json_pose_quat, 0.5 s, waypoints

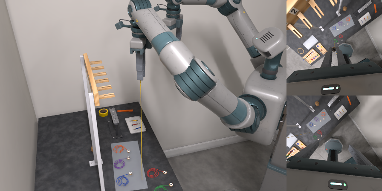R 520 57 643, 0 0 -100, 0 -100 0, 128. L 459 413 669, -1 0 -100, 36 -93 0, 19. Camera -90 1198 1177, 48 -70 -53, -83 -56 0
{"right": {"position": [0.520, 0.057, 0.643], "rotation": [0.000, 1.000, 0.000, -0.001], "gripper": 0.128}, "left": {"position": [0.459, 0.413, 0.669], "rotation": [0.000, -0.984, -0.181, 0.003], "gripper": 0.019}}

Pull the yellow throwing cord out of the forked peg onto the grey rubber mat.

{"right": {"position": [0.520, 0.057, 0.609]}, "left": {"position": [0.459, 0.413, 0.668], "rotation": [0.001, -0.983, -0.181, 0.003], "gripper": 0.011}}
